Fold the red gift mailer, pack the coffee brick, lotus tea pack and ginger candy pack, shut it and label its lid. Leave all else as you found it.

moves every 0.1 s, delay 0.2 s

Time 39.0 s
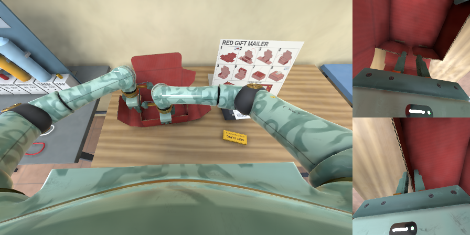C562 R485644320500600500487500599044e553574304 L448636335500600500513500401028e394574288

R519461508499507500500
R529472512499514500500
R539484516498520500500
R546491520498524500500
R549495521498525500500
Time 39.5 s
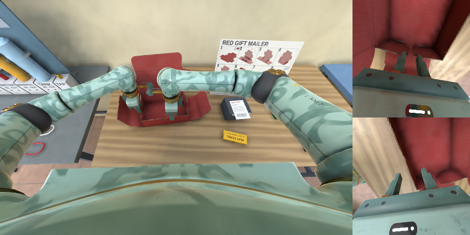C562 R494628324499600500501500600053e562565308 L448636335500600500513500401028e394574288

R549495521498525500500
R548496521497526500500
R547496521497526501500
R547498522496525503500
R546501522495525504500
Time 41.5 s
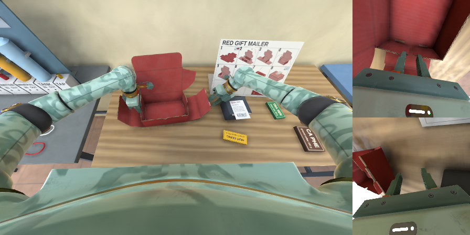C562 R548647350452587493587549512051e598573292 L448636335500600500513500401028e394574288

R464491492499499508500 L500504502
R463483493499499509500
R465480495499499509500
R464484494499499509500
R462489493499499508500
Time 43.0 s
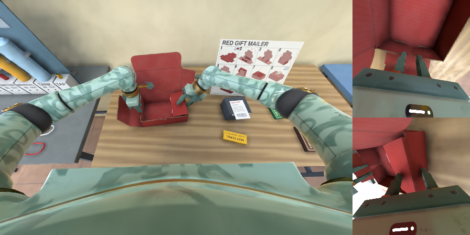C562 R505639343453588493587548513053e583572300 L448636336500600500513500401027e394574288

R499508500503500484500
R499509500502500485500
R500509501504500485500
R503510502511502487500
R506511502518503491500
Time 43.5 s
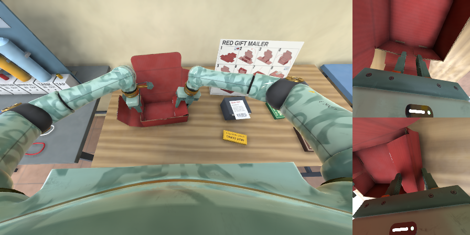C562 R505643343479598498597521515053e573568306 L448636336500600500513500401027e394574288

R508511502522503494500
R508509502523502495500
R507507503523501497500
R507505503522501498500
R504503502514501499500
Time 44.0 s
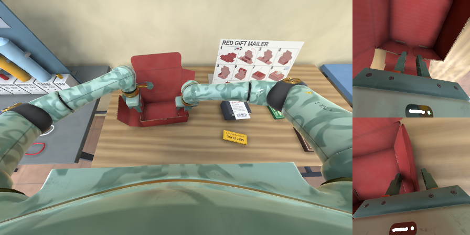C562 R509648344491593535599504515053e577571303 L448636336500600500513500401027e394574288

hold
hold
R501501501500500500500
hold
hold
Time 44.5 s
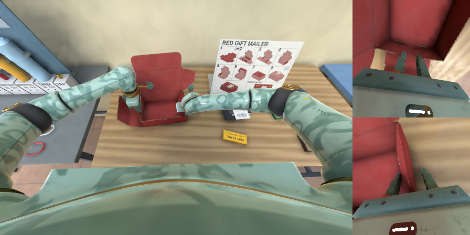C562 R509649344492588547599501515053e578573301 L448636336500600500513500401027e394574288

R501500501500500500460
R500500501500500500460
R501500501500500499460
R500500500500500499490
R497500499500500500493
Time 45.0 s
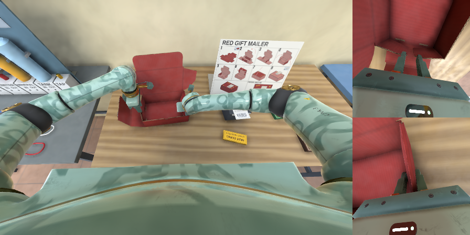C562 R510649344492588547599501515015e578573301 L448636336500600500513500401028e394574288

R496500499500500501494
R497500499499499501493
R497500499499499501494
R496500499500500500495
R496500499500500500495
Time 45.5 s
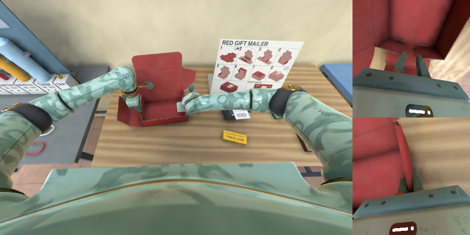C562 R510649344492588547599501515010e579573301 L448636336500600500513500401028e394574288

hold
hold
hold
hold
hold
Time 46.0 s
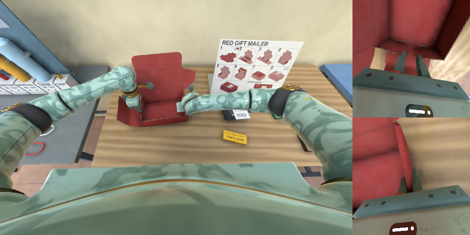C562 R510649344493588547599500515009e578573301 L448636336500600500513500401028e394574288

hold
hold
R499501500501499493506
R502503500502499486500e480499507
R502509500502500486506
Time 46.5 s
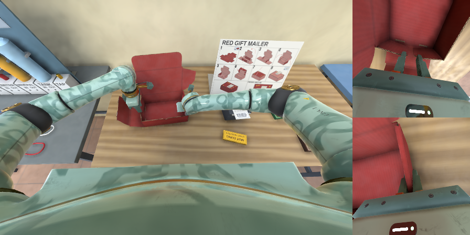C562 R510649344494588547599499515009e578573301 L448636336500600500513500401028e394574288

R501515500501501489506
R501522500501501491506
R501526500501501491506
R501525500501501493506
R499501502500500500506 L499501502500500500500
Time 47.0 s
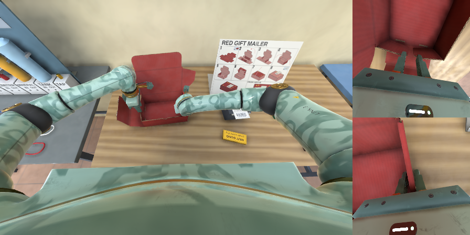C562 R511651345508587548597483515021e570574304 L448636336500600501513501401027e394574289

hold
hold
R500502500502500498506 L500502501
hold
hold
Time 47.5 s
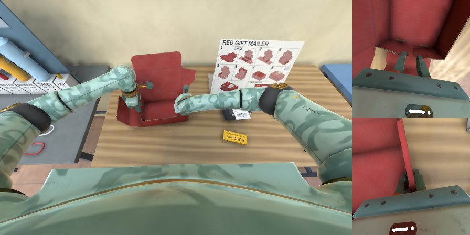C562 R511651345507588547597484516020e571573303 L448636336500600501513501401028e394574288

R500502500501500499500 L500499500
R499502501502501501500 L499484499499497500500
R499502501502501504500 L496469498499492499500
R499503501502501505500 L489468496499485499500
R500503501501501505506 L481475495498478499500
R500503500501500504500 L476480495497473499500
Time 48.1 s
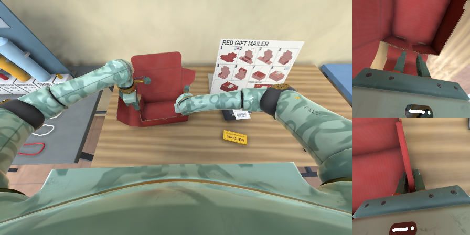C562 R511651345503588548598489514017e573574303 L446626334501600500525499403028e390569288

R500503500501499502506 L474482495497471498500
R500503500501500500500 L473488495497471497500
R501503500501500499506 L471494497496472495500
L470499499495472493500
L469502500495472492500
